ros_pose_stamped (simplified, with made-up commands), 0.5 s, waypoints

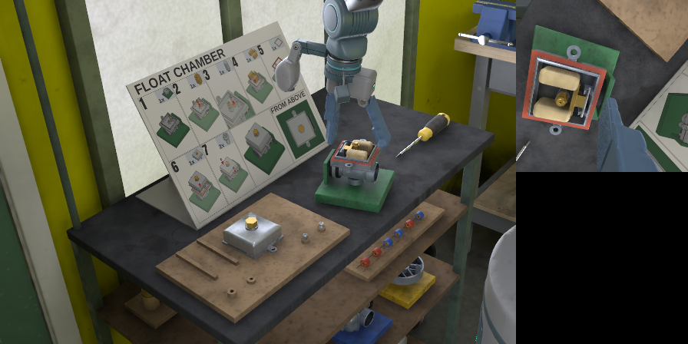R 550 -252 122, 12 1 -99, 98 17 12, 88. Base. Camera 19 759 745, 50 -69 -52, -83 -55 -7
pose: {position: {x: 0.5495, y: -0.2519, z: 0.1218}, orientation: {x: 0.641, y: 0.765, z: 0.041, w: 0.043}}
gripper: {position: 0.0877}
base: {forward: 0.0000, left: 0.0000, turn_left: 0.000}

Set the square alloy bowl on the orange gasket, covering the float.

pose: {position: {x: 0.5549, y: -0.2101, z: 0.1496}, orientation: {x: 0.622, y: 0.780, z: 0.045, w: 0.048}}
gripper: {position: 0.0477}
